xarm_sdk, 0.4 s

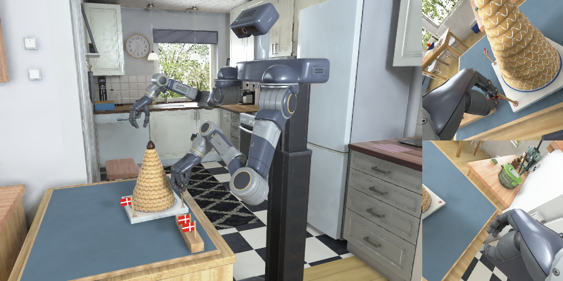R 457 -386 290, 1 0 -100, 98 20 1, 23, tips 15 28 124, 24 66 125, 6 65 125, -10 40 66, -22 39 60. L 371 40 115, 0 1 -100, -100 -8 0, 0, tips 15 -41 124, 24 -50 125, 7 -53 124, -10 -43 56, -22 -42 51. Base. Camera 634 1098 547, -33 -92 -22, -94 34 -1
right.set_servo_cartesian([457.5, -386.3, 290.3, 179.6, 0.0, 101.8])
right.set_gripper_position(203)
right.move_thumb(14.8, 27.7, 124.4)
right.move_index(23.7, 65.9, 124.9)
right.move_middle(6.4, 65.5, 125.0)
right.move_ring(-9.7, 39.9, 65.7)
right.move_little(-21.6, 38.7, 59.5)
left.set_servo_cartesian([371.4, 40.1, 115.1, 180.0, 0.4, -85.6])
left.set_gripper_position(0)
left.move_thumb(15.0, -41.1, 123.6)
left.move_index(23.8, -50.4, 124.8)
left.move_middle(6.8, -53.2, 124.1)
left.move_ring(-9.9, -43.3, 55.7)
left.move_little(-22.1, -41.8, 50.9)
base.move(0.0, 0.0, 0.0)

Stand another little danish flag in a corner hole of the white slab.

right.set_servo_cartesian([457.5, -386.4, 290.3, 179.7, 0.0, 101.8])
right.set_gripper_position(202)
right.move_thumb(14.7, 27.8, 124.4)
right.move_middle(6.3, 65.5, 125.0)
right.move_ring(-9.8, 40.1, 65.1)
right.move_little(-21.4, 38.6, 59.5)
left.set_servo_cartesian([371.5, 39.6, 109.1, 180.0, 0.3, -85.6])
left.move_thumb(17.3, -58.4, 116.5)
left.move_index(20.9, -40.6, 120.3)
left.move_middle(6.0, -47.1, 121.1)
left.move_ring(-10.0, -43.5, 55.5)
left.move_little(-21.7, -41.9, 51.0)
base.move(-0.1, 0.0, 0.0)
